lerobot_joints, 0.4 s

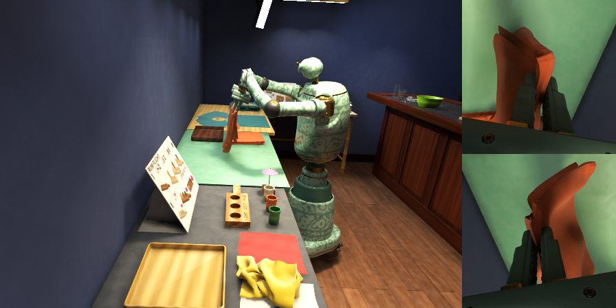R joints 106 26 -78 91 119 -119 14, 571 -109 317, 35 1 -94, -94 2 -35, 7. L joints 95 20 -61 90 120 -139 24, 569 99 313, 33 0 -94, 94 1 33, 9. Torso joints 307. Base. Camera 607 1950 691, -1 -94 -33, -100 0 4
{"right_j1.pos": 106.3, "right_j2.pos": 26.0, "right_j3.pos": -77.9, "right_j4.pos": 91.0, "right_j5.pos": 119.1, "right_j6.pos": -118.6, "right_j7.pos": 14.4, "right_grip.pos": 6, "left_j1.pos": 94.6, "left_j2.pos": 20.3, "left_j3.pos": -61.5, "left_j4.pos": 89.9, "left_j5.pos": 120.2, "left_j6.pos": -139.2, "left_j7.pos": 24.3, "left_grip.pos": 8, "t1.pos": 307.1, "forward.pos": 0.0, "left.pos": 0.0, "turn_left.pos": 0.0}

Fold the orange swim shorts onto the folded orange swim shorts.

{"right_j1.pos": 106.5, "right_j2.pos": 26.1, "right_j3.pos": -77.7, "right_j4.pos": 91.4, "right_j5.pos": 118.1, "right_j6.pos": -118.4, "right_j7.pos": 14.5, "right_grip.pos": 5, "left_j1.pos": 94.6, "left_j2.pos": 20.4, "left_j3.pos": -61.1, "left_j4.pos": 90.4, "left_j5.pos": 119.3, "left_j6.pos": -139.2, "left_j7.pos": 24.2, "left_grip.pos": 5, "t1.pos": 307.2, "forward.pos": 0.1, "left.pos": 0.3, "turn_left.pos": 0.0}
